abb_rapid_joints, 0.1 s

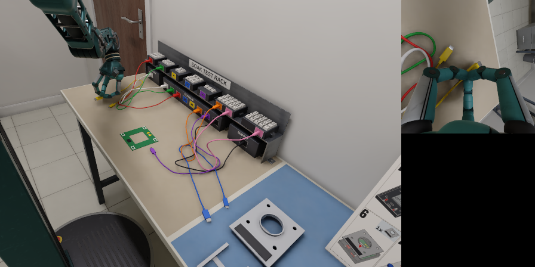R joints -56 36 50 -19 -115 -88, 272 324 26, -52 -10 -85, -58 77 27, 0, tips 0 -9 138, 6 3 136, -9 5 138. Torso joints 721. Base. Camera -30 -603 554, 56 57 -60, 76 -64 9
MoveAbsJ [-55.9,35.5,49.6,-19.2,-114.6,-88.2], vmax, fine, tool0;
g_MoveTo 0.2;
Set_thumb [0.0,-8.6,137.7];
Set_index [5.8,3.3,136.1];
Set_middle [-8.6,5.0,137.9];
Set_torso [720.8];
Set_base [0.0,0.0,0.0];

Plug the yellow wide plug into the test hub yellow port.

MoveAbsJ [-55.9,35.5,50.1,-19.2,-115.2,-88.4], vmax, fine, tool0;
g_MoveTo 0.0;
Set_thumb [0.0,-0.7,132.4];
Set_index [-1.2,-0.7,130.6];
Set_middle [1.3,-1.0,130.5];
Set_base [0.1,0.0,0.0];
